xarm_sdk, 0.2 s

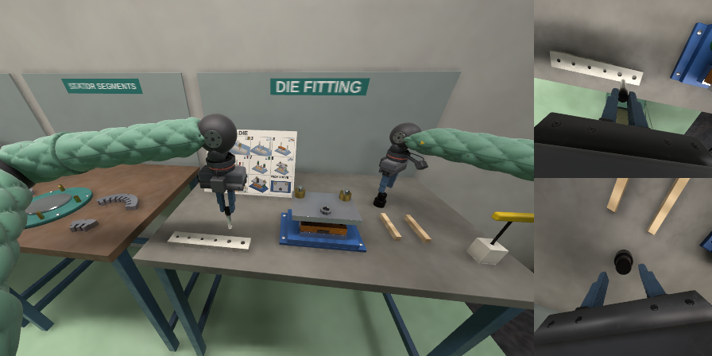R 830 -361 92, 0 -1 -100, -68 73 -1, 54. L 528 190 156, 0 0 -100, 5 -100 0, 17. Base. Camera 151 15 473, 86 14 -49, 16 -99 0
right.set_servo_cartesian([829.9, -361.1, 91.9, -179.4, -0.2, -137.2])
right.set_gripper_position(415)
left.set_servo_cartesian([528.0, 189.6, 156.0, -180.0, 0.0, 2.6])
left.set_gripper_position(130)
base.move(0.0, 0.0, 0.0)

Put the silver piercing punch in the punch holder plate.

right.set_servo_cartesian([830.1, -361.2, 91.5, -179.5, -0.2, -137.2])
left.set_servo_cartesian([537.5, 154.4, 190.4, -179.9, 0.0, 2.6])
left.set_gripper_position(0)
